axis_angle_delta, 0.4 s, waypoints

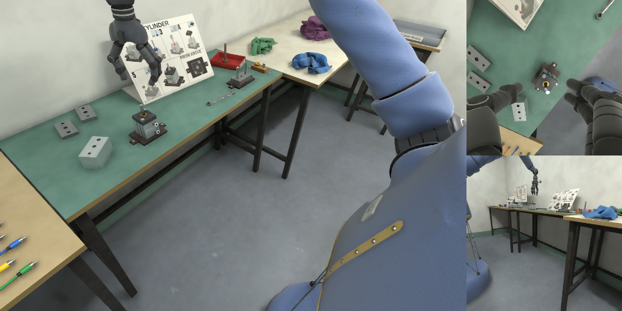R 931 -152 1017, 0 0 -100, -93 -36 0, 80, tips 0 -52 177, 15 51 178, -15 51 178. Base. Camera 276 383 1420, 34 -64 -69, -87 -50 4

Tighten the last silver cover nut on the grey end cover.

done
